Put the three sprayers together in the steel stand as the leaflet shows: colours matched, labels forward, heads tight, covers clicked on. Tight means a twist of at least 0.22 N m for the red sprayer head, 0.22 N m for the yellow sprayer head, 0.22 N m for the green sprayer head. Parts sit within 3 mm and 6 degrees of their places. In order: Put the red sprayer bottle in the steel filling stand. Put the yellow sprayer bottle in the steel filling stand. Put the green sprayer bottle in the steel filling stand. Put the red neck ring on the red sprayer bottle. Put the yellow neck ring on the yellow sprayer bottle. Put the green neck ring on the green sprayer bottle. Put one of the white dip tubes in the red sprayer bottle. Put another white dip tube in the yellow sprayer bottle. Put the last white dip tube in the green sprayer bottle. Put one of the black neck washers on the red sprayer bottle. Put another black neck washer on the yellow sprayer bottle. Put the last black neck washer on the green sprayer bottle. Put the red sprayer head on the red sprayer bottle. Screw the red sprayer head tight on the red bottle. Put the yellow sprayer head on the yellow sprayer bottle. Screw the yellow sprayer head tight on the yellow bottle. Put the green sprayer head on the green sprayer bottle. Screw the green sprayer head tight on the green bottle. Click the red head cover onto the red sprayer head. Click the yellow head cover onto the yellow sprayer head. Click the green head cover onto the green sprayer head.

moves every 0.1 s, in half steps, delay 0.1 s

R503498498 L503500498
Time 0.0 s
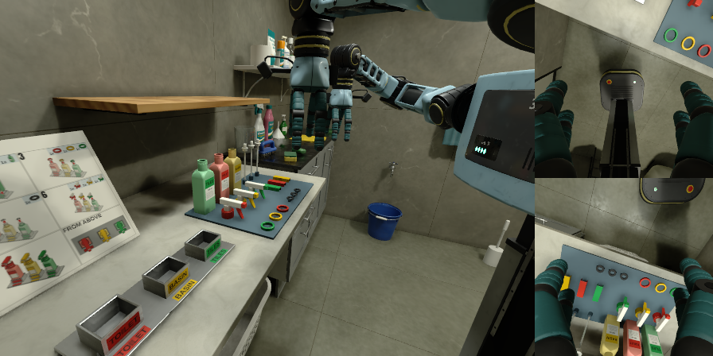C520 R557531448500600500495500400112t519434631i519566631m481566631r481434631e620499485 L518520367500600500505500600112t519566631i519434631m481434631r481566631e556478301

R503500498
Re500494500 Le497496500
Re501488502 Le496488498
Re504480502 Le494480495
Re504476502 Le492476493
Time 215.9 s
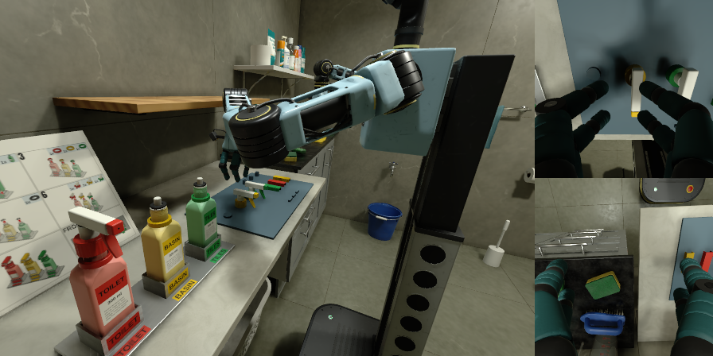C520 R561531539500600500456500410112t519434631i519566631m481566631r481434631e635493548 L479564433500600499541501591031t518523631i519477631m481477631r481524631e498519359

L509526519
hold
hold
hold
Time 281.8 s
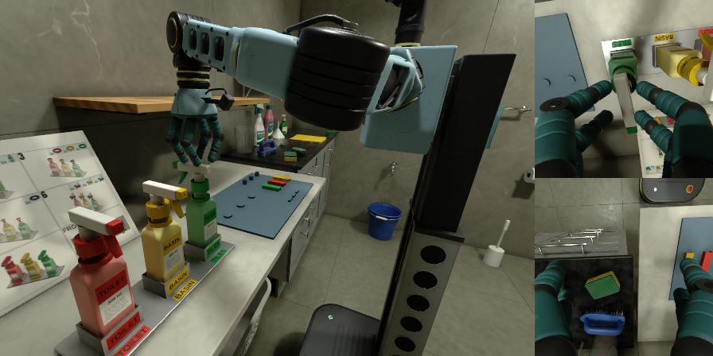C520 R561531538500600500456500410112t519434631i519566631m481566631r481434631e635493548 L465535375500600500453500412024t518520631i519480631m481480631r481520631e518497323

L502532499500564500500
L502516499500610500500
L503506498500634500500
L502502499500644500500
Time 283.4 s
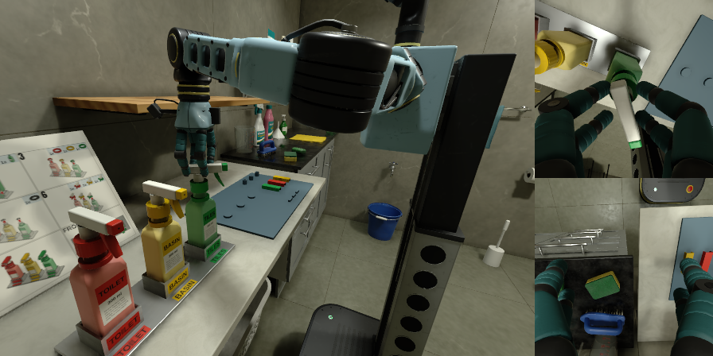C520 R561531538500600500456500410112t519434631i519566631m481566631r481434631e635493548 L465540375500600500514500599025t518520631i519479631m481480631r481521631e519498322

L502500499500578500500
Li500502500r500498500
hold
hold
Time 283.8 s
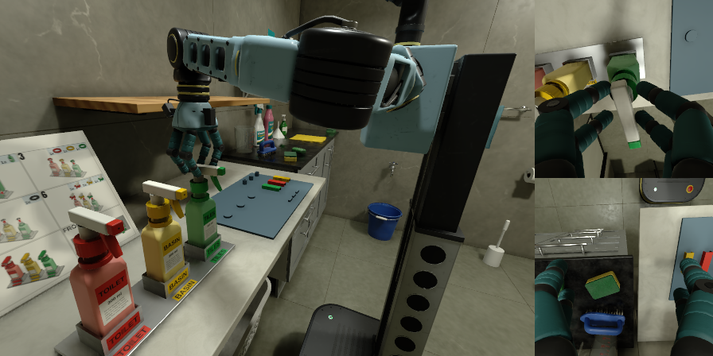C520 R561531538500600500456500410112t519434631i519566631m481566631r481434631e635492548 L465540375500600500555500584024t518520631i519480631m481480631r481520631e519497322

hold
L503476498500488500500i500502500
L502458499500468500500
L503458500501432502500i500502500
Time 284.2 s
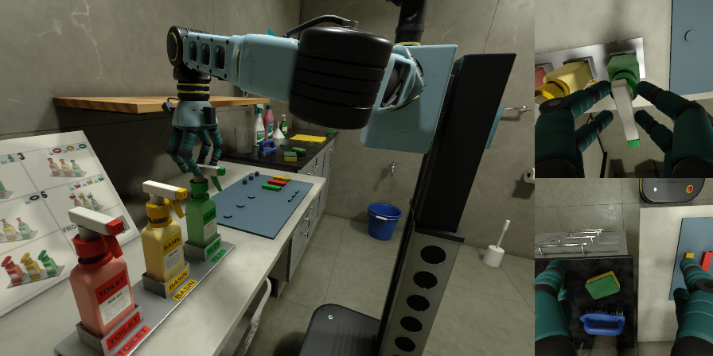C520 R561531538500600500456500410112t519434631i519566631m481566631r481434631e635492548 L465538375500600500552500585024t518520631i519480631m481480631r481520631e519497322

L503474500500398500500i500501500
L503490500500372500500i500499500r500501500
L502496499500362500500
L502500499500358500500
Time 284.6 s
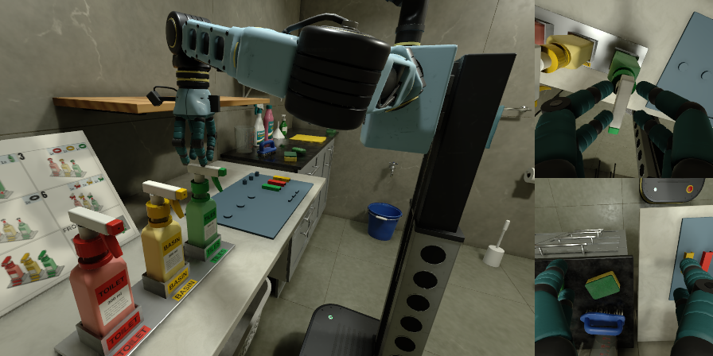C520 R561531538500600500456500410112t519434631i519566631m481566631r481434631e635492548 L465534375500600500499500600023t518520631i519481631m481480631r481519631e518497323

L502500499500358500500i500499500
L504500499500356500500
L503498500500356500500
L503498500500356500500
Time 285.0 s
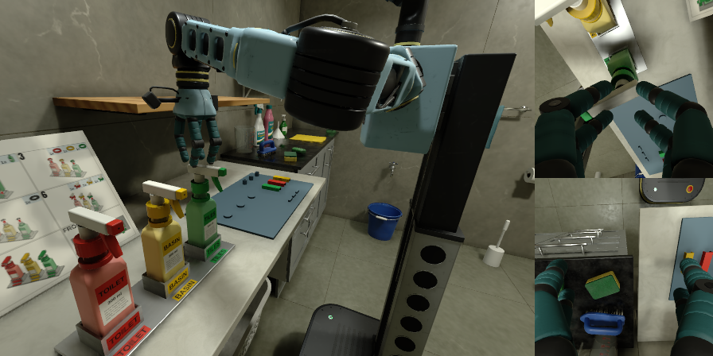C520 R561531538500600500456500410112t519434631i519566631m481566631r481434631e635492548 L465534375500600500428500569024t518520631i519480631m481480631r481520631e518497323

L502498499500358500500
L502500499500358500500
L502500499500358500500
L502500499500358500500
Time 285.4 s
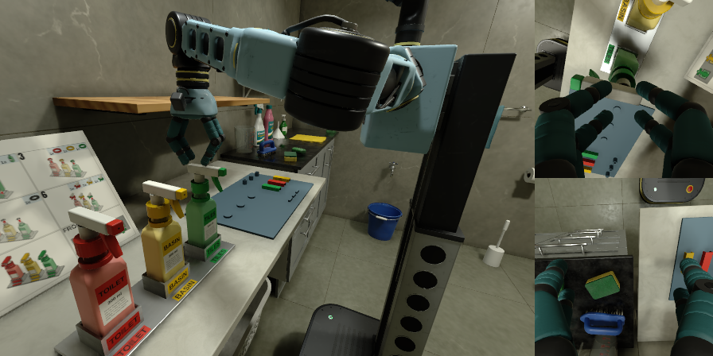C520 R561531538500600500456500410112t519434631i519566631m481566631r481434631e635492548 L465534375500600500400500496024t518520631i519480631m481480631r481520631e518497323

L503498500500356500500
L503498500500356500500
L503502500500366500500
L503522498500408500500
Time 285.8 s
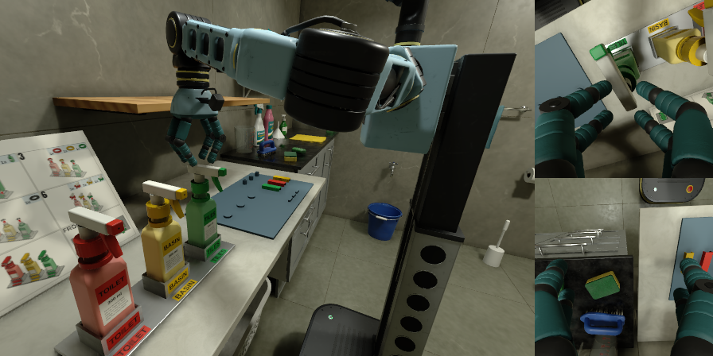C520 R561531538500600500456500410112t519434631i519566631m481566631r481434631e635492548 L465534375500600500433500425024t518520631i519480631m481480631r481520631e518497323

L503540498500462500500
L502538499500534500500
L502524499500590500500
L502508499500626500500
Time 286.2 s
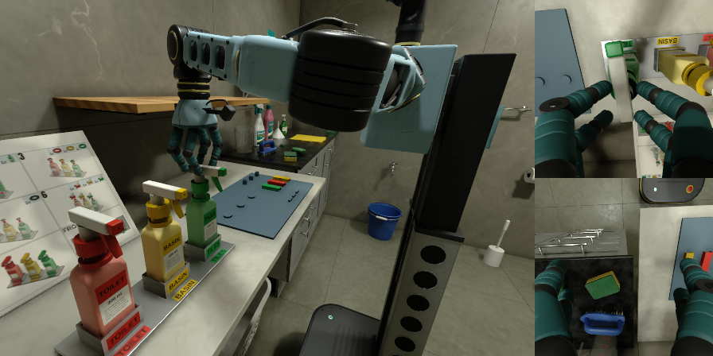C520 R561531538500600500456500410112t519434631i519566631m481566631r481434631e635492548 L465539375500600500447500415024t518520631i519480631m481480631r481520631e518497322

L502502499500640500500
L502500499500644500500
L502500499500646500500r500499500
L502500499500646500500
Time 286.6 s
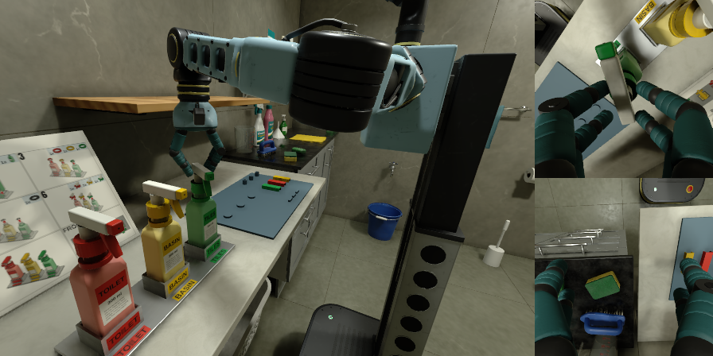C520 R561531539500600500456500410112t519434631i519566631m481566631r481434631e635492548 L465540375500600500403500476025t518520631i519479631m481480631r481521631e518498322

L502500499501646502500
L502500499501646502500i500502500
L502500499500646500500
L502500499500646500500r500498499
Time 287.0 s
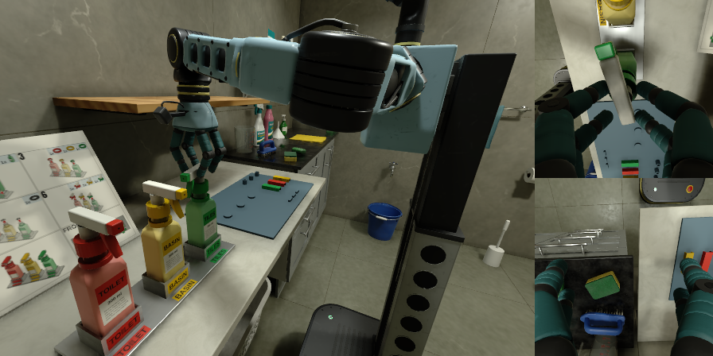C520 R561531538500600500456500410112t519434631i519566631m481566631r481434631e635492548 L465540375500600500416500555025t518520631i519479631m481480631r481521631e519498322

Re500500500 L502500499500646500500e500494500
L502500499500648500500
L502500499501648502500i500503499
L502500499500646500500
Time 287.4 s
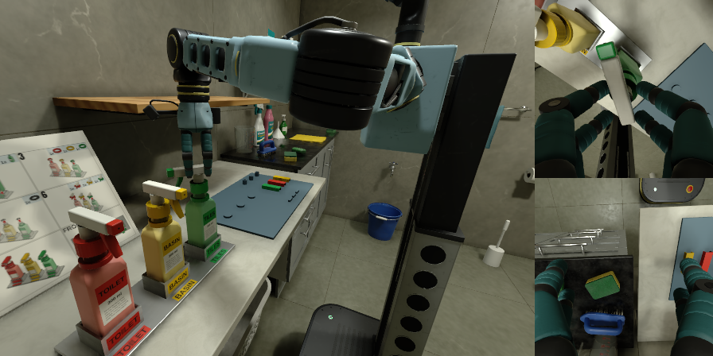C520 R561531538500600500456500410112t519434631i519566631m481566631r481434631e635492548 L465540375500600500483500599025t518520631i519479631m481480631r481520631e519497322

L502500499500638500500
L502500499500600500500
L502500499500556500500r500498500
hold
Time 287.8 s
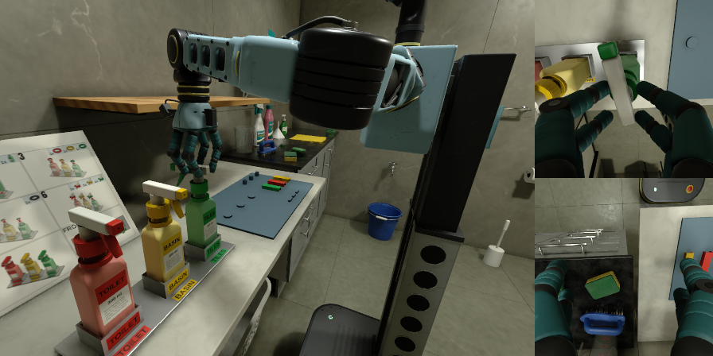C520 R561531538500600500456500410112t519434631i519566631m481566631r481434631e635492548 L465540375500600500551500586024t518520631i519480631m481480631r481520631e519497322

hold
L503500500500502500500
hold
hold
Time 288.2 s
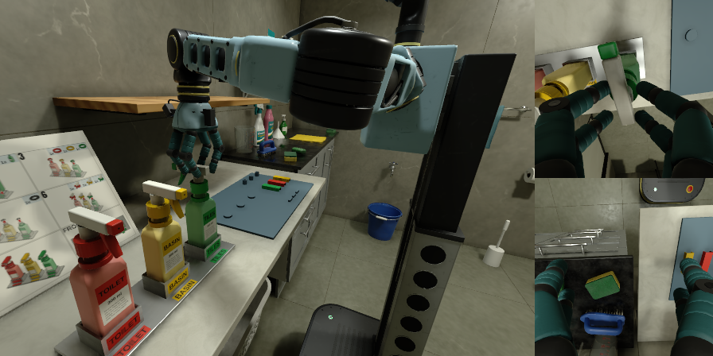C520 R561531538500600500456500410112t519434631i519566631m481566631r481434631e635492548 L465540375500600500555500583024t518520631i519480631m481480631r481520631e519497322

L503476498501486502500
L503458498501468502500
L502458499501430502500i500502500
L503474500500396500500i500500501r500499500
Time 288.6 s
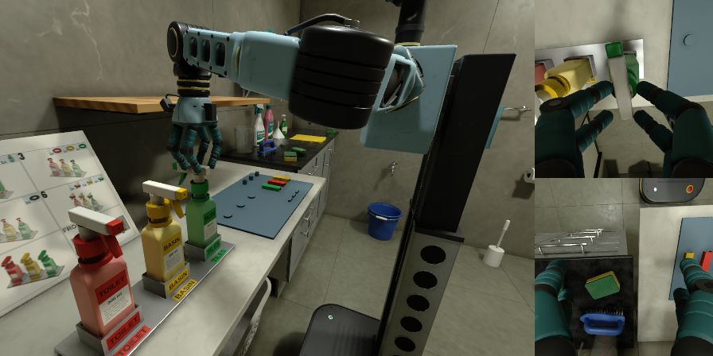C520 R561531538500600500456500410112t519434631i519566631m481566631r481434631e635492548 L465536375499600500547500588023t518520631i519481631m481480631r481519631e519497322

L502490499500370500500i500499500r500501500
L502496499500360500500
L502498499502356499500i500499500
L503500500502356499500
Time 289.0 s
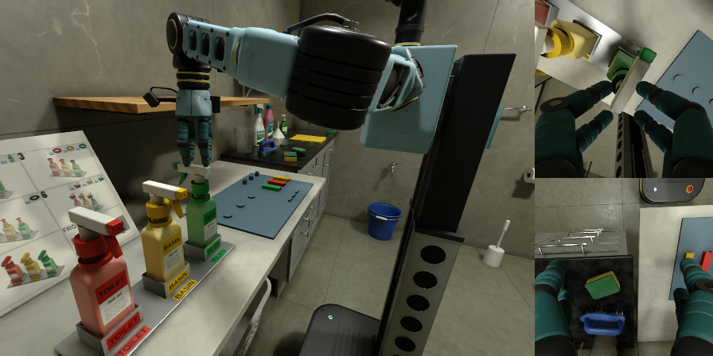C520 R561531539500600500456500410112t519434631i519566631m481566631r481434631e635492548 L465534375499600500479500598023t518520631i519481631m481480631r481520631e518497322

L503500500500354500500
L502500499500354500500
L502498499500354500500
L502498499500356500500
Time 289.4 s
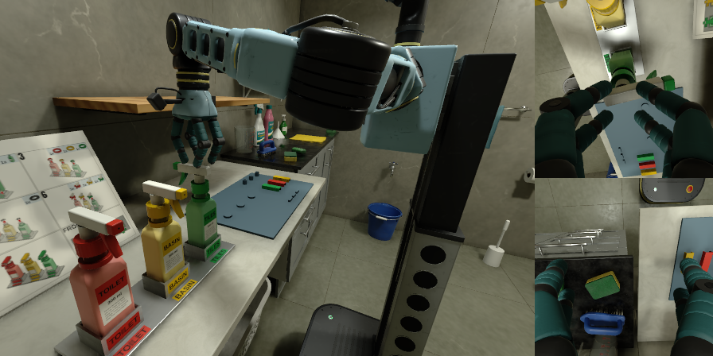C520 R561531538500600500456500410112t519434631i519566631m481566631r481434631e635492548 L465535375500600500414500551024t518520631i519480631m481480631r481520631e518497323

L503498500500356500500
L503500500500356500500
L503500500500354500500
L502500499500354500500
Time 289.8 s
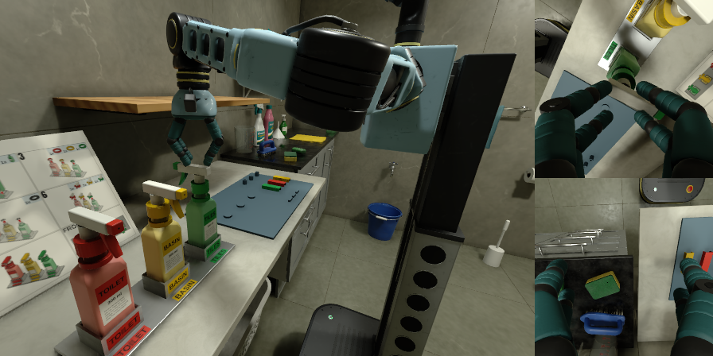C520 R561531538500600500456500410112t519434631i519566631m481566631r481434631e635492548 L465534375500600500404500473024t518520631i519480631m481480631r481520631e518497323

L502498499502354499500
L502502499502362499500
L503522498500400500500
L503540498500444500500
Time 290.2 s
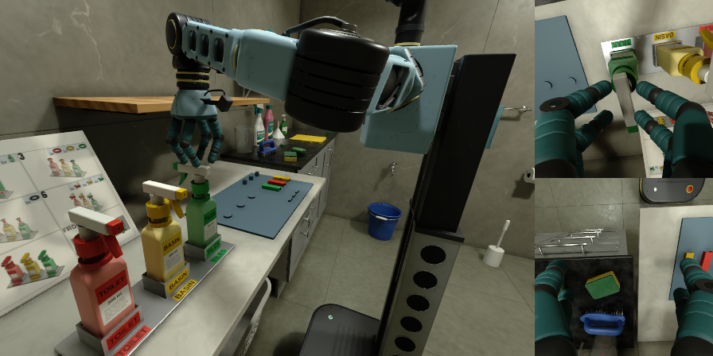C520 R561531538500600500456500410112t519434631i519566631m481566631r481434631e635492548 L465535375500600500452500412024t518520631i519480631m481480631r481520631e518497323

L503538498
hold
hold
hold
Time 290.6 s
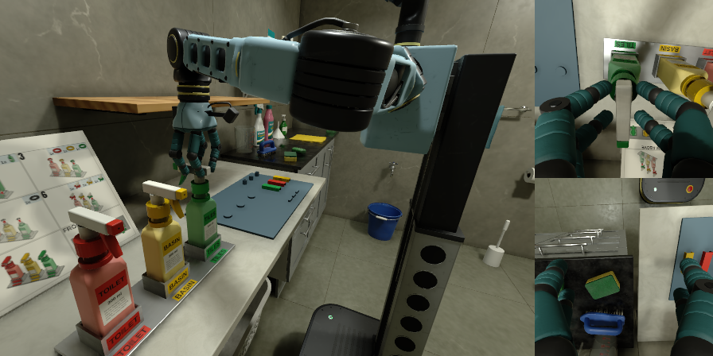C520 R561531538500600500456500410112t519434631i519566631m481566631r481434631e635492548 L465540375500600500467500406024t518520631i519480631m481480631r481520631e519498322

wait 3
L503500500
hold
hold
L501498502t500496500i500505500m500504500r500495500
hold
Lt500496500i500505500m500504500r500495500
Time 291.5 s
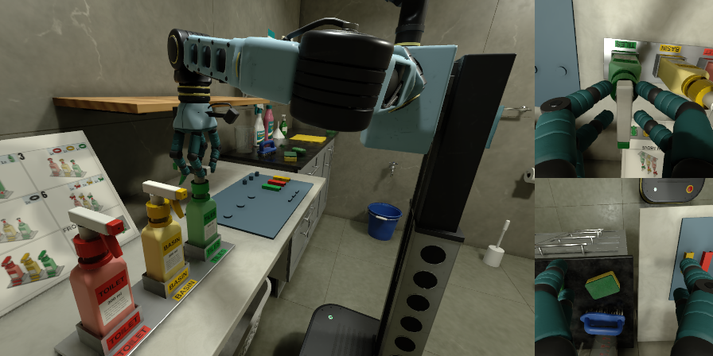C520 R561531538500600500456500410112t519434631i519566631m481566631r481434631e635492548 L465540375500600500466500406020t518518631i519482631m481482631r481518631e519498322

Lt500496500i500505500m500504500r500495500
Lt500496500i500505500m500504500r500495500
Lt501500500i500501500m500504500r500499500
Lt500496498i500509496m500507497r500492496
Lt500486494i500523489m500521490r500478489
Lt500477488i500533479m500532481r500466479
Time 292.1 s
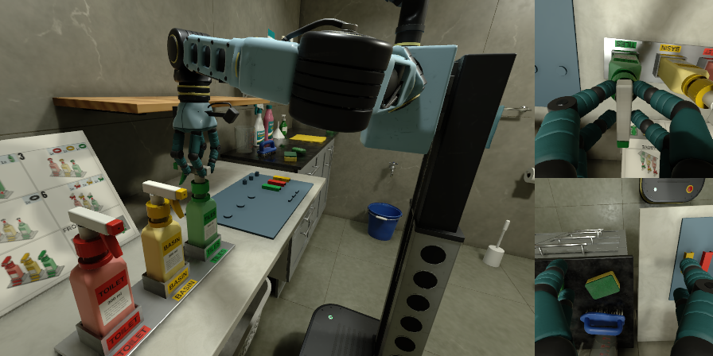C520 R561531538500600500456500410112t519434631i519566631m481566631r481434631e635492548 L465540375500600500466500406012t519515631i519487631m481486631r481514631e519498322

Lt500477487i500535477m500533479r500465477
L504498499500522500500r500466478
L504498499500560500500t500478488
L503498498500596500500
L502500499500618500500
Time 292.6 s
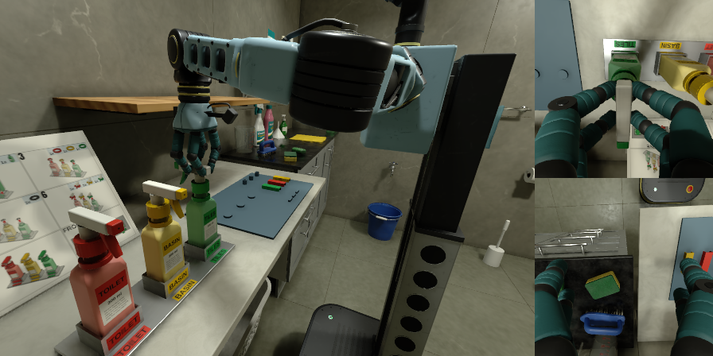C520 R561531538500600500456500410112t519434631i519566631m481566631r481434631e635493548 L465540375500600500456500410009t519513630i519487631m481487630r481513630e519498322

L502500499500626500500
L502500499498628501500
L502500499498630501500
L502498499498630501500
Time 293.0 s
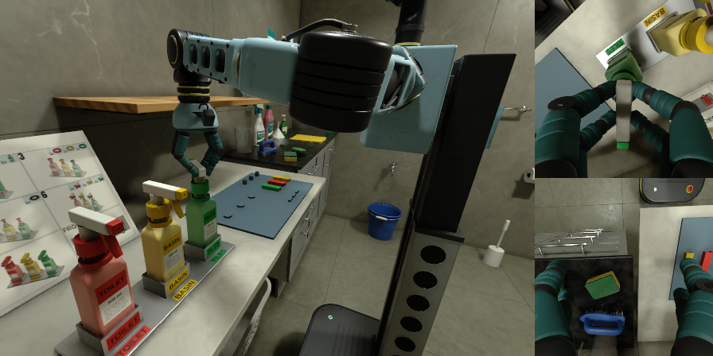C520 R561531538500600500456500410112t519434631i519566631m481566631r481434631e635493548 L465540375500600500410500457009t519513630i519487631m481487630r481513630e519498322

L503498500500630500500
L502498499500630500500
L502498499501630502500
L502498499501630502500
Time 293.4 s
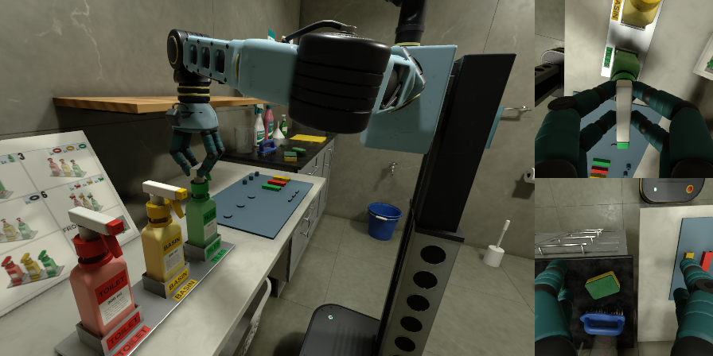C520 R561531538500600500456500410112t519434631i519566631m481566631r481434631e635492548 L465540375501600500404501528009t519513630i519487631m481487630r481513630e518498322

L503500500501628502500
L503500500500628503500
L503500500500630503500
L502498499498630501500
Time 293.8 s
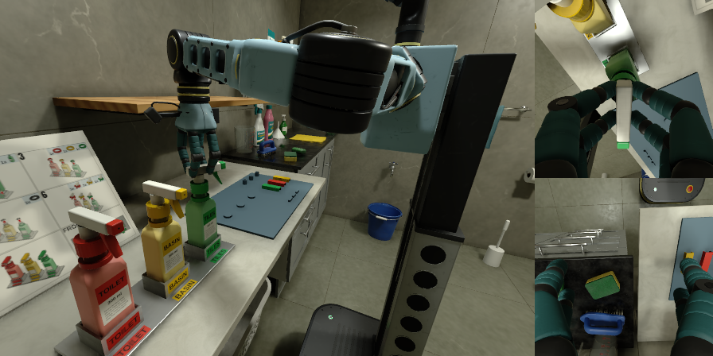C520 R561531538500600500456500410112t519434631i519566631m481566631r481434631e635492548 L465541375500600500447500585009t519513630i519487631m481487630r481513630e519498322

L502498499500624500500
L502498499500616500500
L502498499501598502500
L503498500501580502500
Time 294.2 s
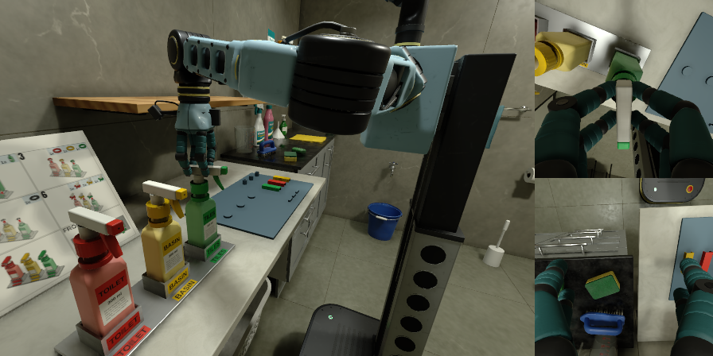C520 R561531538500600500456500410112t519434631i519566631m481566631r481434631e635492548 L465541375500600500514500599010t519513630i519487631m481487630r481513630e518498322

L503498500501560502500t500479490
L503498500500544500500
L501498502500530500500
hold
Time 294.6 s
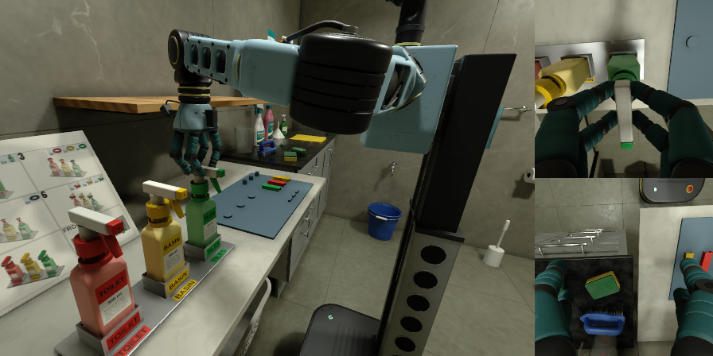C520 R561531538500600500457500410112t519434631i519566631m481566631r481434631e635492548 L465541375500600500549500587010t519511630i519486631m481489630r481514631e519498322

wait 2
Lt499481490i500537476m500529481r500464477
hold
Lt499486493i500529484m500523487r500471485
Lt500495498i500511496m500508496r500490496
Lt500501500i500499500m500499500r500501500
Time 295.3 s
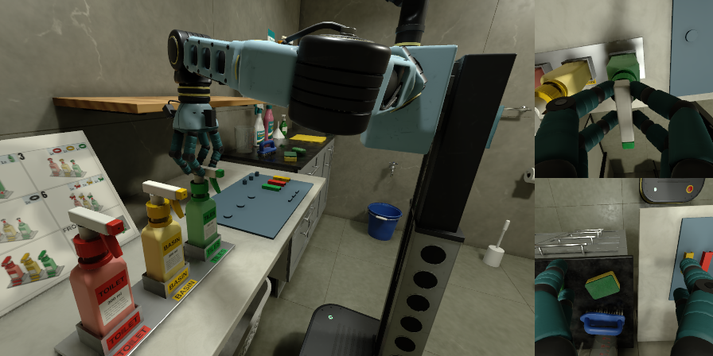C520 R561531538500600500456500410112t519434631i519566631m481566631r481434631e635492548 L465541375500600500554500584010t519511630i519485631m481489630r481515631e518498322

Lt500503500i500497500m500497500r500503500
Lt500505500i500495500m500495500r500504500
Lt500510501i500493500m500490501r500507500
Lt500508501r500507500
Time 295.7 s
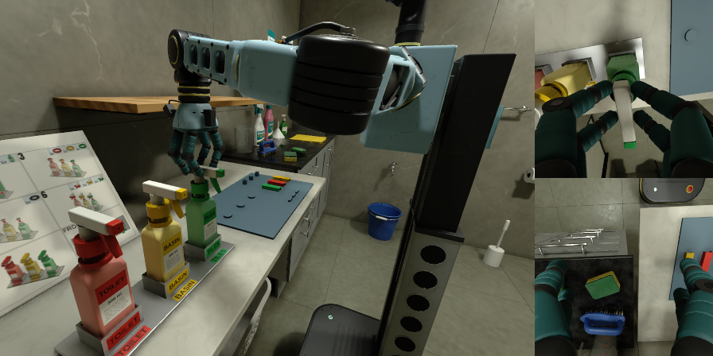C520 R561531539500600500456500410112t519434631i519566631m481566631r481434631e635492548 L465540376500600500555500583019t519515630i519481631m481485630r481519631e518498322

Li500497500r500503500
hold
hold
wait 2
L503472500t500504501i500497500m500496501r500503500
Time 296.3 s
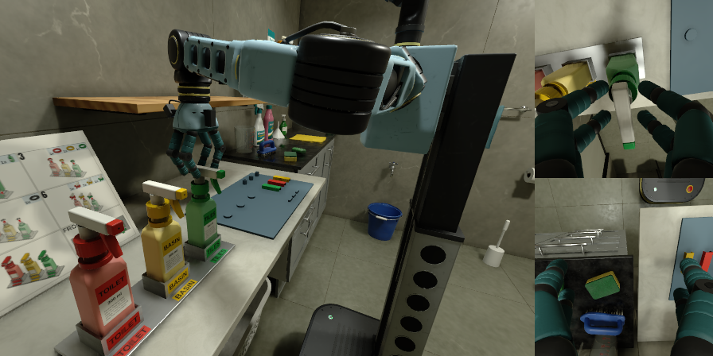C520 R561531538500600500456500410112t519434631i519566631m481566631r481434631e635492548 L465541375500600500556500583029t519522631i519477632m481478631r481523631e518498322

L506448508
L520442540t500503500m500497500
L537458577500498500500r500501500e458520538
L549484608500496500500e449528549
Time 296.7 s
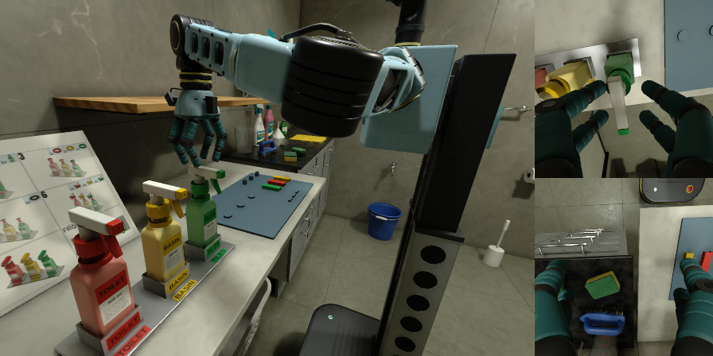C520 R561531538500600500456500410112t519434631i519566631m481566631r481434631e635492548 L466534379500600500556500583036t519526631i519474632m481475631r481526631e517499323

L554508621500494500500e447534559
L555530623500494500500e449528559
L556544620502494499500
L556552617502494499500e456526565
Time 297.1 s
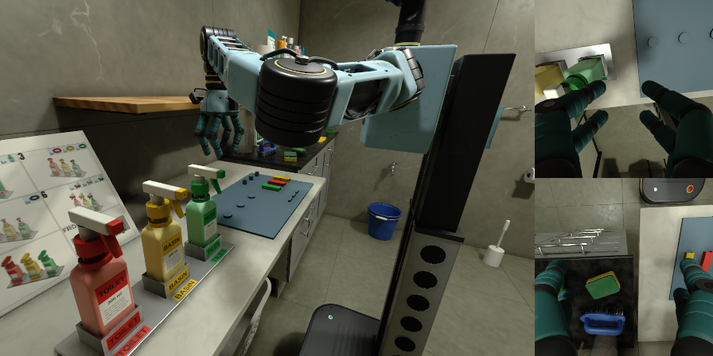C520 R561531539500600500456500410112t519434631i519566631m481566631r481434631e635492548 L475535398500600499553501585036t519526631i519474632m481474631r481526631e509504332

L556556617e456526575
L555558619503494500500e459530580
L555560619e462532587
L553558617503494500500e466524592
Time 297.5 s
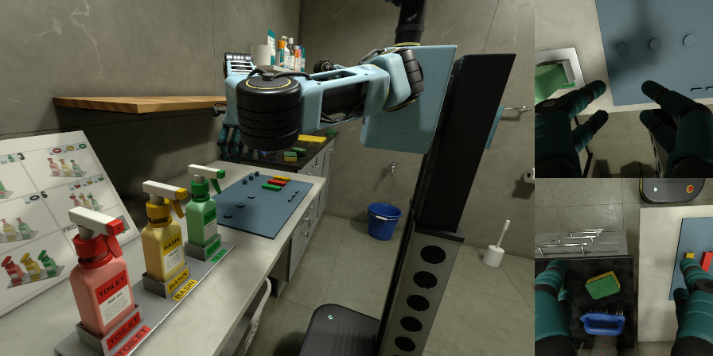C520 R561531539500600500456500410112t519434631i519566631m481566631r481434631e635493548 L483544417500600499551501586036t519526631i519474632m481474631r481526631e501508344

L553558617e469522597
L553558617503494500500
L553560617503494500500
L553560617503494500500
